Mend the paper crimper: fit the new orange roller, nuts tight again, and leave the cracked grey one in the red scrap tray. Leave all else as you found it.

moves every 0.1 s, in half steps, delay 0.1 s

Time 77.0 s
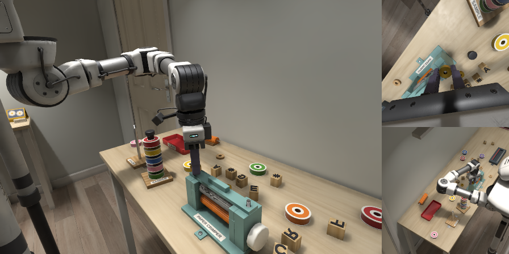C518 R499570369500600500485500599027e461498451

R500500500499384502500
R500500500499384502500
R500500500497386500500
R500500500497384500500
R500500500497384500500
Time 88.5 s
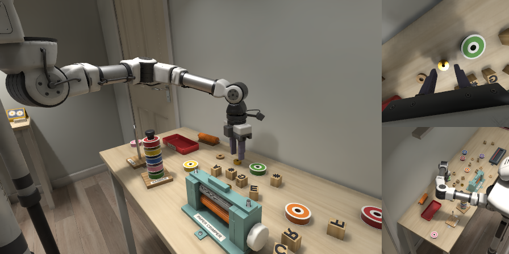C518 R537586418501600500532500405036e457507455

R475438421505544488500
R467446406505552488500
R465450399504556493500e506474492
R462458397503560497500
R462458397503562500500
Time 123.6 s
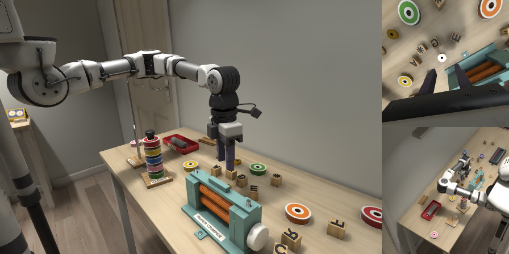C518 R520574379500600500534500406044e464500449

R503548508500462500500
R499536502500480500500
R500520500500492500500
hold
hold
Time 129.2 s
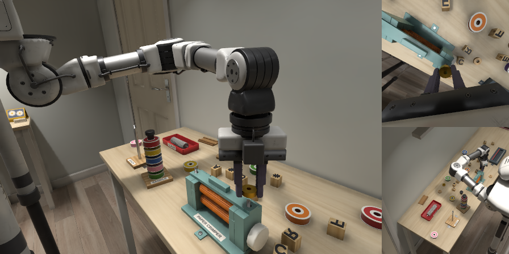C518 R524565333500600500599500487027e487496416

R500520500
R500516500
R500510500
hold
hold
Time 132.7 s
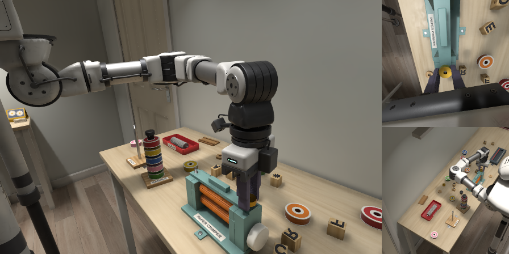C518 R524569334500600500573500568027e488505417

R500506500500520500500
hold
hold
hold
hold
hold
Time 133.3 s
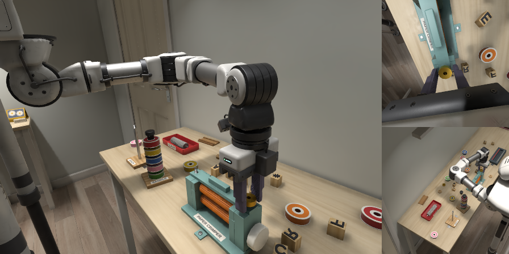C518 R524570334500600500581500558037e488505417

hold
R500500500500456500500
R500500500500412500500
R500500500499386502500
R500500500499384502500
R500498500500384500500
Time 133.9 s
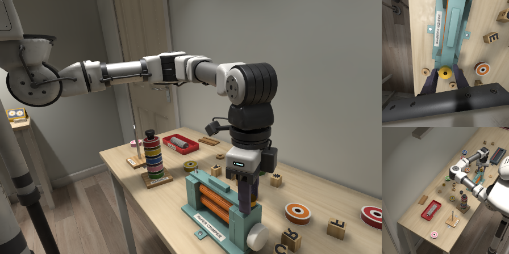C518 R524570333500600500546500589037e487505417

R500498500502384501500
R500500500502384501500e500502500
R500500500500384500500
R500500500500384500500
R500498500500384500500
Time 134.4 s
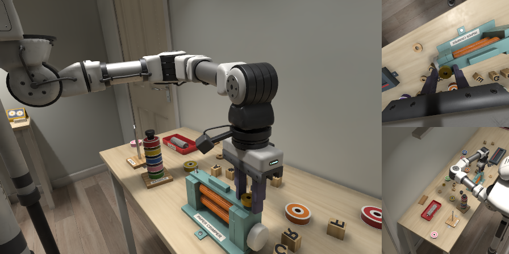C518 R524570334500600500450500587037e487504417

R500500500500382500500
R500500500500384500500
R500500500499384502500
R500498500499384502500
R500500500502382501500
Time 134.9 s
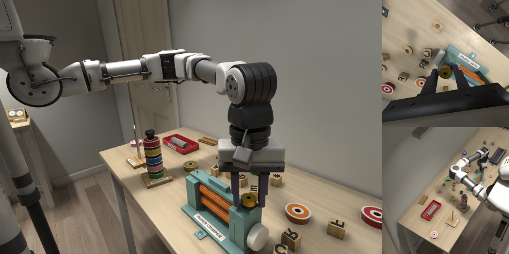C518 R524570334500600500400500505037e487503417

R500500500502384501500e500500500
R498500499500384500500
R500500500500384500500
R500500500500384500500
R501500498499384502500
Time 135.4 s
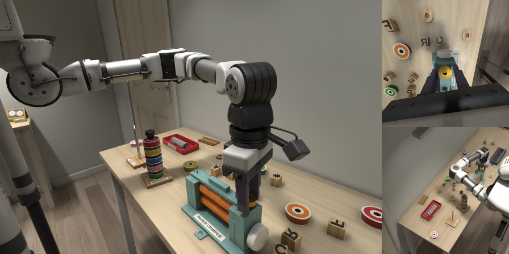C518 R524570334500600500442500418037e487502417

R500500500500384500500
R500498500502382501500
R500498500502382501500
R500500500500384500500
R500500500500384500500
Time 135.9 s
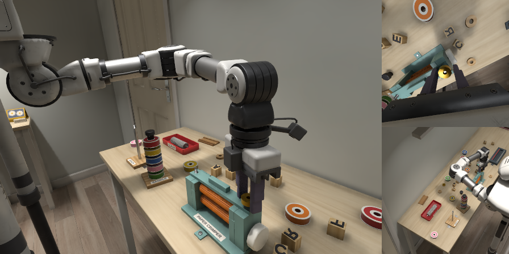C518 R524569333500600500538500408037e488500416

R500500500500384500500
R500498500499384502500e500498500
R500500500499392502463
R500500500500436500500
R500500500500490500500
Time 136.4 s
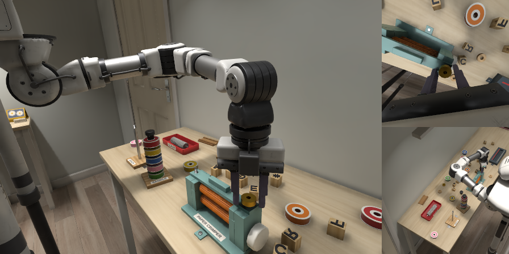C518 R524569333500600499598500480037e487499416

R500500500500550500500
R500500500500590500500
R500500500500610500500
R500500500500614500500
R502500501498616499500
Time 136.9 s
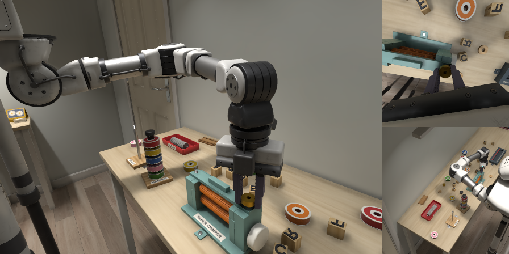C518 R524570333500600500582500443027e487499416

R503500500498616499500
R503500500500614497500
R503500500500614497500e499512504
R503500500498616499500
R501500498498616499500
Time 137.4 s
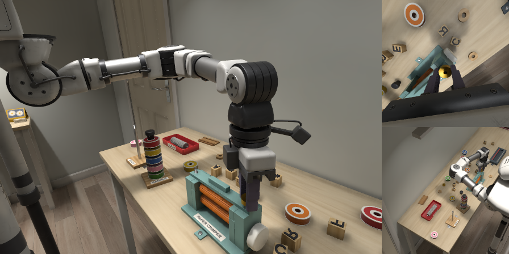C518 R524570334499600500498500400027e487501416

R501500498498614499500
R501500498498614499500
R501500498497614497500
R503500497497616497500
R503500497497616500500
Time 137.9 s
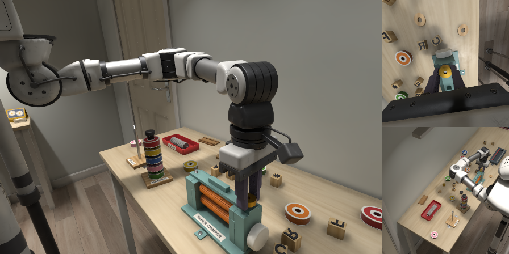C518 R524570334500600501416500446027e488502416

R501500498498616499500
R500500497498614499500
R500500497497614500500
R500500497498616499500e501514498
R500500497498616499500
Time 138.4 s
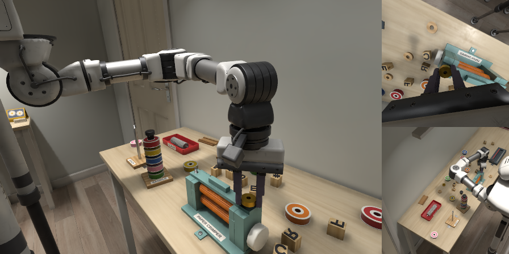C518 R524570334500600500409500541027e487503417

R500500497498616499500
R500500497498614499500
R500500497498616499500
R498500499498616499500
R498500499498616499500
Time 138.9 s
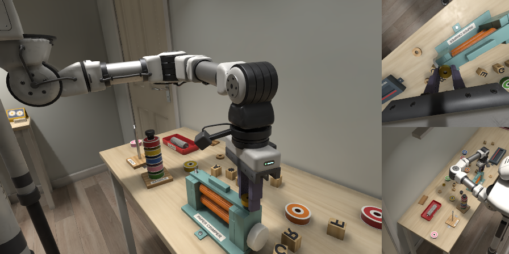C518 R524570334500600501484499599027e488504416

R498500499497612500500
R498500499497600500500
R498500499498584499500
R500500500498558499500
R500500500499536502510
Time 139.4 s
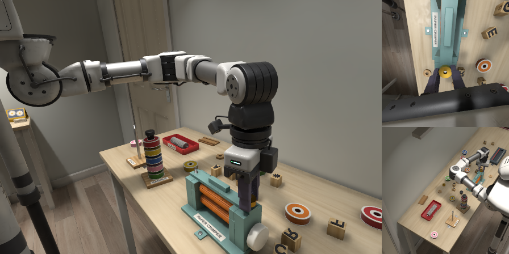C518 R524570333500600501567499575027e488504416

R500500500499518502500
hold
R500500500498502499500
hold
hold
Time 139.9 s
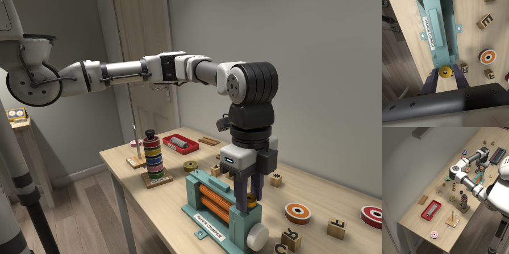C518 R524570333500600500579500562037e488504417

hold
hold
R500500500500456500500
R500500500500412503500e500504500
R500500500500386503500
R500500500500384500500
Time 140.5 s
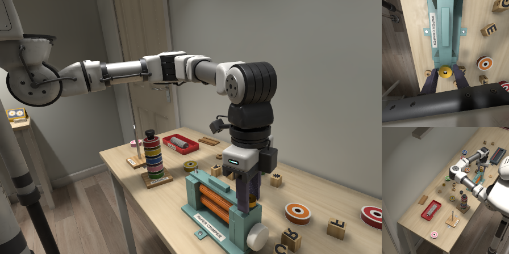C518 R524570333500600500558500581037e487504417

R500500500500384500500
R500500500500384500500
R500500500502384501500
R500500500502384501500e500500500
R500500500500384500500
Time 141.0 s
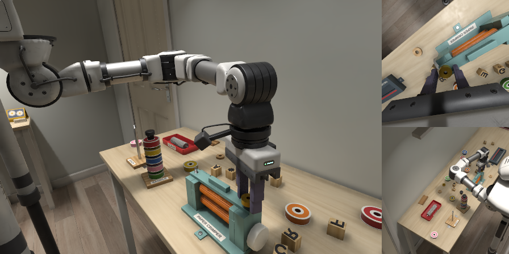C518 R524570333500600500464500593037e487504417

R500500500500384500500
R500500500500384500500
R500500500499384502500
R500500500499384502500
R500500500500382500500
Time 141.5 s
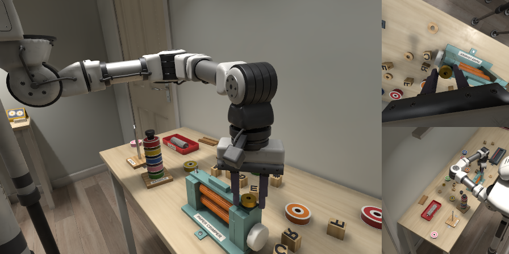C518 R524570333500600500402500520037e487503417

R500500500502382501500
R500500500500384500500e500500500
R500500500499384502500
R500500500500384500500
R500500500502384501500
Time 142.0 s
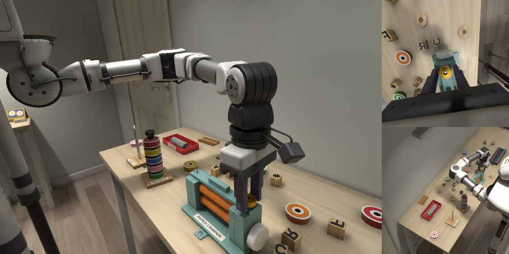C518 R524570333500600500430500428037e487503417

R498500499502384501500
R500500500500384500500
R500500500500384500500
R500500500500384500500
R500500500500384500500e500500500
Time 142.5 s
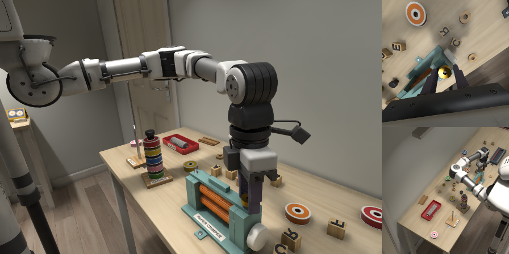C518 R524570333500600500522500403037e487501416

R500500500500384500500
R500500500499384502500
R500500500500384503500
R500500500502392501463
R500500500500436500500
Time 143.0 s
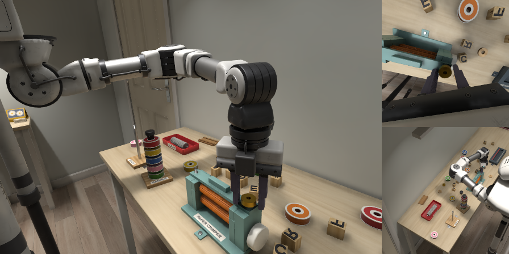C518 R524570334500600500594500466037e487500416

R500500500500490500500
R500500500500550500500
R500500500500590500500
R500500500498612499500
R500500500498616499500
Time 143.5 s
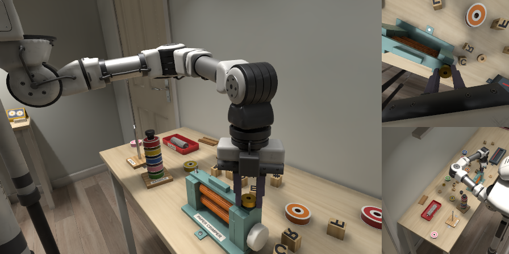C518 R524570334500600500593500464027e487499416

R501500498498616499500
R501500498498616499500
R501500498498616499500
R501500498498616499500
R501500498498616499500
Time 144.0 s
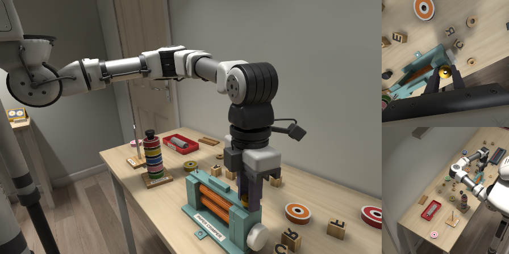C518 R524570334499600500520501402027e488501416

R501500498498616499500e499512504
R501500498498616499500
R501500498498616499500
R501500498497616500500
R501500498497614500500
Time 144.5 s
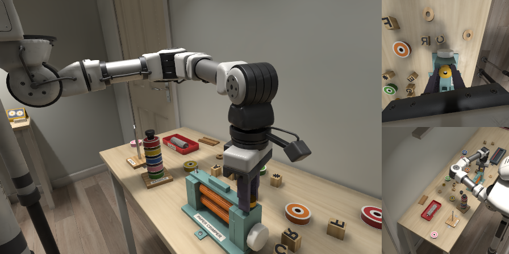C518 R524570334500600501429501430027e488502416

R501500498497614500500
R501500498497616500500
R500500497497616500500
R500500497497616500500
R500500497497616500500
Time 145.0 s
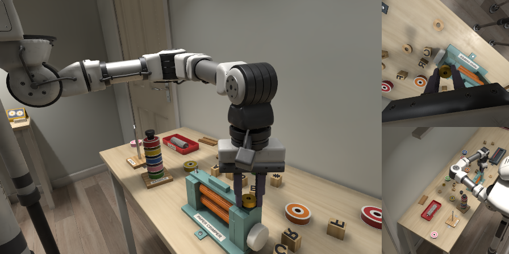C518 R524570334500600501402500521027e488503416

R500500497497616500500
R500500497497616500500
R500500497497616500500e499512504
R500500497497616500500
R498500499498616499500
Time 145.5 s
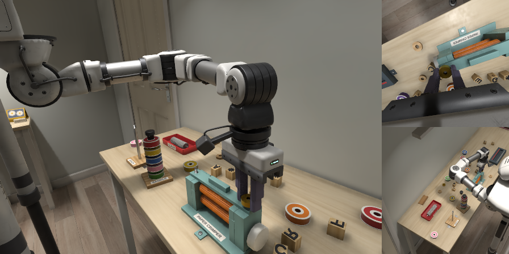C518 R524570334500600500464500593027e488504417

R498500499498616499500
R498500499498614499500
R498500499500600500500
R500500500500584500500e500510500
R500500500500560500500
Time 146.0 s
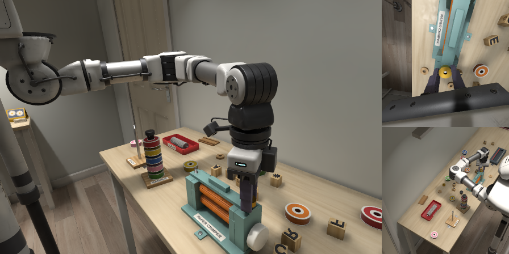C518 R524570334500600500556500583027e488504417

R500500500500538500510
R500500500500518500500
hold
hold
hold
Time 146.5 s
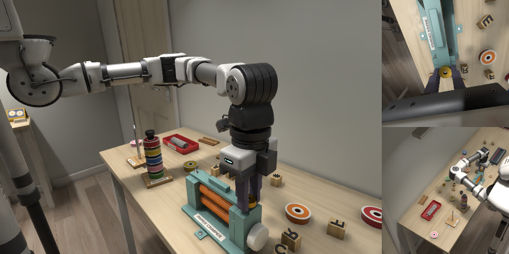C518 R524570334500600500578500562027e488506417

hold
hold
hold
R500500500500456500500
R500500500499412502500
R500500500499386502500
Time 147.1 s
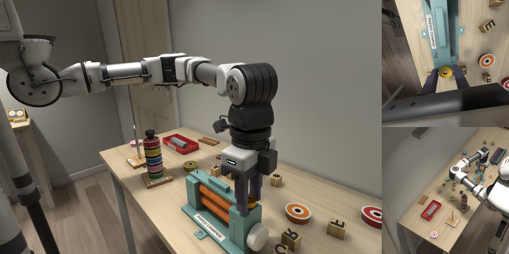C518 R524570333500600500566500575037e488505417

R500500500500386500500
R500500500500384500500
R500500500500384500500
R500500500502384501500
R500500500502384501500
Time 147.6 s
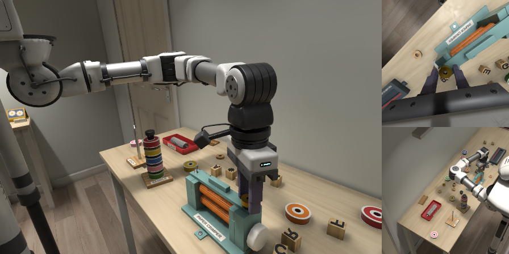C518 R524570334500600500473500596037e487505417

R500500500500384500500
R500500500500384500500
R500500500499384502500
R501500498499384502500
R500500500500384500500e500500500
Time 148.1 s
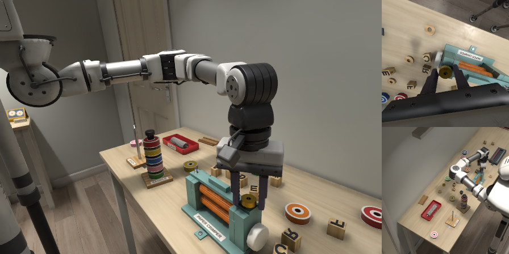C518 R524570333500600500404500530037e488503416

R500500500500384500500
R500500500500384500500
R500500500502384501500
R500500500502384501500
R500500500500384500500
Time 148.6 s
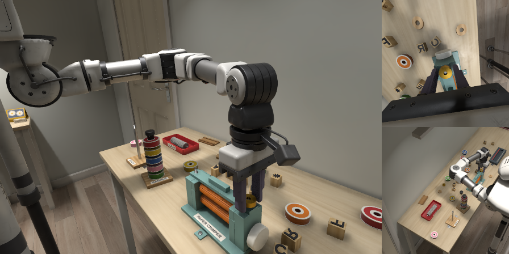C518 R524570333500600500423500436037e487503416

R500500500500384500500
R500500500499384502500e500500500
R500500500499384502500
R500500500500384500500
R500500500502384501500
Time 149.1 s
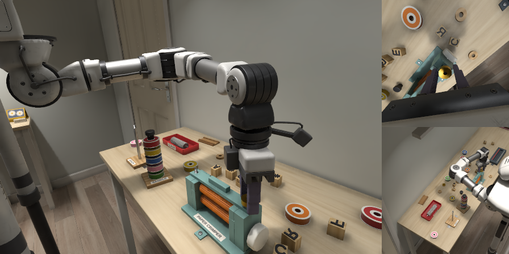C518 R524570333500600499512499401037e487502417

R500500500502384501500
R500500500500384500500e500500500
R500500500500384500500
R500500500500384500500
R500500500502394501463
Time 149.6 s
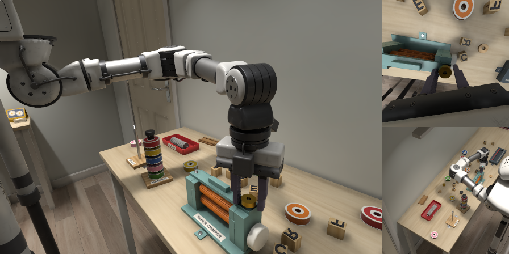C518 R524570334500600500590500456037e487501416

R498500499500438500500
R500500500500490500500
R500500500500550500500
R500500500500590500500
R500500500500610500500
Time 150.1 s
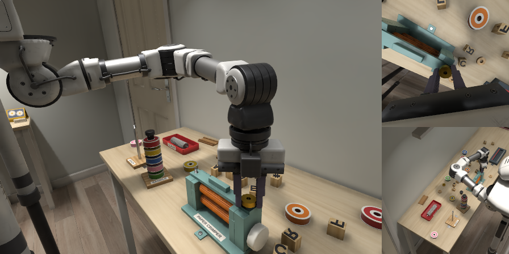C518 R524570334500600500596500471027e487500416

R500500500500614500500
R500500500498616499500
R501500498498616499500
R501500498498616499500
R501500498498616499500
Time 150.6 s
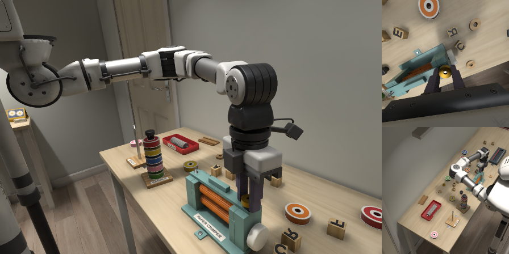C518 R524570334500600500529500404027e487501416

R501500498498616499500
R501500498498616499500e499510504
R501500498498616499500
R501500498498616499500
R501500498497614500500
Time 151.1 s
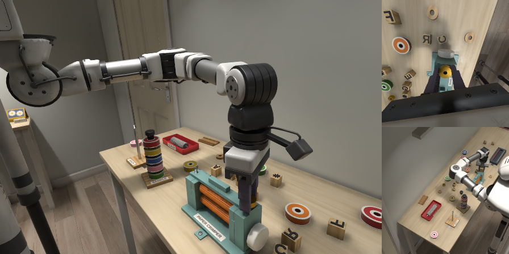C518 R524570334500600501436501423027e488502416

R501500498497614500500
R501500498497616500500
R501500498497616500500
R500500497497616500500
R500500497497616500500e499514504
